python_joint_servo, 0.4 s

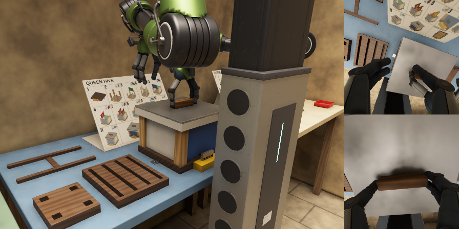R joints -40 -30 127 32 -72 125, 224 -29 214, 0 0 -100, 2 -100 0, 93, tips 0 -54 145, 12 56 147, -12 56 147. L joints -16 -33 143 35 -81 124, 277 96 307, 10 -5 -99, 26 -96 8, 46, tips 0 32 145, 12 -31 146, -12 -31 146. Torso joints 815. Base. Camera -465 643 455, 71 -64 -29, -66 -75 3
right.servo_j([-0.696, -0.528, 2.217, 0.556, -1.255, 2.182])
right.gripper.move(0.093)
right.move_thumb(0.000, -0.054, 0.145)
right.move_index(0.012, 0.056, 0.147)
right.move_middle(-0.012, 0.056, 0.147)
left.servo_j([-0.285, -0.579, 2.498, 0.604, -1.415, 2.158])
left.gripper.move(0.046)
left.move_thumb(0.000, 0.032, 0.145)
left.move_index(0.012, -0.031, 0.146)
left.move_middle(-0.012, -0.031, 0.146)
torso.move(0.815)
base.move(0.000, 0.000, 0.000)

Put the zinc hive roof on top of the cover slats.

right.servo_j([-0.697, -0.529, 2.178, 0.563, -1.219, 2.160])
right.gripper.move(0.078)
right.move_thumb(0.000, -0.022, 0.142)
right.move_index(0.012, 0.029, 0.146)
right.move_middle(-0.012, 0.029, 0.146)
left.gripper.move(0.047)
left.move_thumb(0.000, 0.033, 0.145)
